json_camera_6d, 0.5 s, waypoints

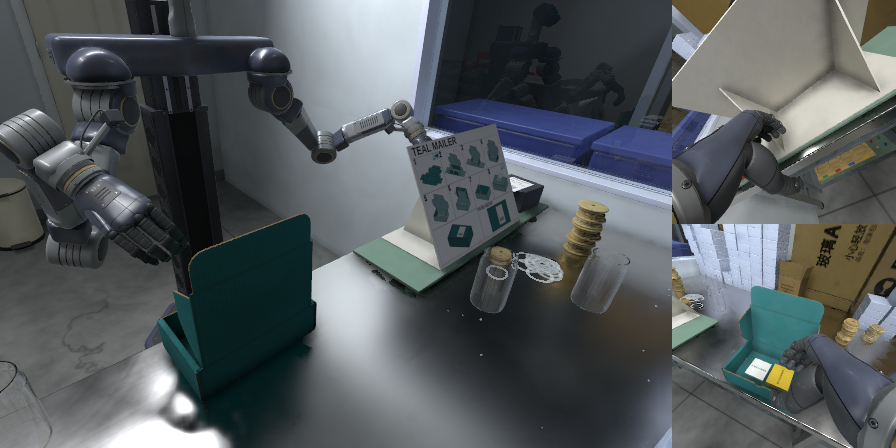R -277 24 607, 36 62 69, 74 27 -62, 42, tips 15 18 124, 21 75 125, 4 75 125, -13 76 121, -28 78 109. L 300 -140 1152, 10 93 35, -67 -20 71, 75, tips 15 -1 124, 21 -92 125, 4 -92 125, -13 -92 122, -27 -91 108. Base. Camera 1275, 5 -87 -49
{"right": {"position": [-0.277, 0.024, 0.607], "rotation": [0.572, -0.737, 0.360, 0.735, 0.267, -0.623], "gripper": 0.042, "thumb": [0.015, 0.018, 0.124], "index": [0.021, 0.075, 0.125], "middle": [0.004, 0.075, 0.125], "ring": [-0.013, 0.076, 0.121], "little": [-0.028, 0.078, 0.109]}, "left": {"position": [0.300, -0.140, 1.152], "rotation": [-0.733, 0.304, -0.608, -0.673, -0.195, 0.713], "gripper": 0.075, "thumb": [0.015, -0.001, 0.124], "index": [0.021, -0.092, 0.125], "middle": [0.004, -0.092, 0.125], "ring": [-0.013, -0.092, 0.122], "little": [-0.027, -0.091, 0.108]}, "base": [0.000, 0.000, 0.000]}

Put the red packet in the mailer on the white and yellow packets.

{"right": {"position": [-0.276, 0.023, 0.608], "rotation": [0.573, -0.737, 0.359, 0.735, 0.268, -0.623], "gripper": 0.042, "thumb": [0.015, 0.017, 0.124], "index": [0.021, 0.076, 0.125], "middle": [0.004, 0.075, 0.125], "ring": [-0.012, 0.075, 0.121], "little": [-0.028, 0.079, 0.109]}, "left": {"position": [0.301, -0.140, 1.154], "rotation": [-0.733, 0.303, -0.609, -0.673, -0.195, 0.713], "gripper": 0.075, "thumb": [0.015, -0.002, 0.124], "index": [0.021, -0.092, 0.125], "middle": [0.004, -0.091, 0.125], "ring": [-0.013, -0.093, 0.122], "little": [-0.028, -0.094, 0.107]}, "base": [-0.001, 0.141, 0.002]}
